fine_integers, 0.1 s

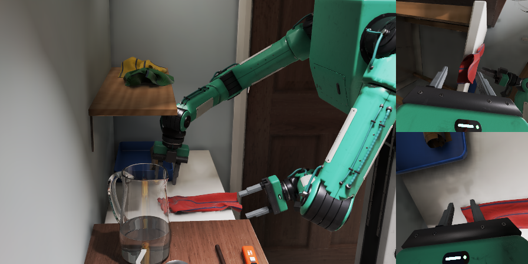R 597 -125 52, 14 0 -99, -99 0 -14, 40. L 347 -51 -6, 94 0 -34, 34 0 94, 70. Base. Camera 639 1175 618, -10 -95 -30, -99 10 2
59689,-12547,5205,-21465,21516,-1549,4025,34654,-5086,-623,14645,14582,10235,7018,0,0,0

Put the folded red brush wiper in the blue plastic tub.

59682,-12552,5209,-21462,21515,-1543,4025,36637,-5115,-500,14651,14591,10232,7018,-4,-9,-3
